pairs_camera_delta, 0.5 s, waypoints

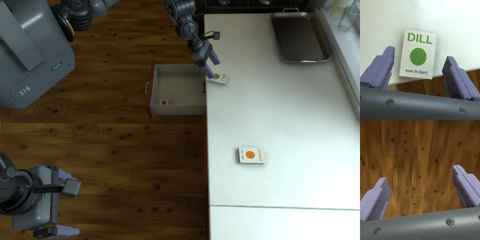R -231 181 504, 19 47 86, 23 83 -51, 94. L 143 -219 1025, 57 59 57, -34 80 -49, 74. Camera 1675, -4 -53 -84

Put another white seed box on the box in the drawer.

R: position x=+0 y=+0 z=+0 rotation rx=+0.0 ry=+0.0 rz=+0.0 | L: position x=+9 y=+9 z=+10 rotation rx=-0.1 ry=-1.1 rz=-1.7 grip=-1
